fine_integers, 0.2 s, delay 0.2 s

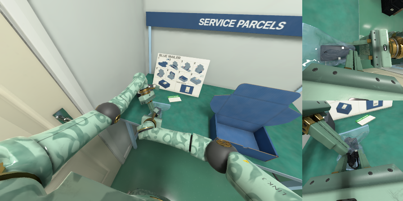R 534 106 49, 85 -1 -53, -1 -100 1, 34. L 539 123 86, -38 -50 -78, -92 27 28, 2. Base. Head 16 45. Camera 140 23 589, 68 20 -70, 28 -96 0
53366,10647,4906,27345,-95,15236,3362,53886,12272,8634,15767,-19047,2031,159,0,0,0,2796,7804

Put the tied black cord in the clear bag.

53298,10612,4550,27342,-97,15242,2362,53891,12272,8638,15761,-19046,2026,0,3,-11,-2,2781,7804
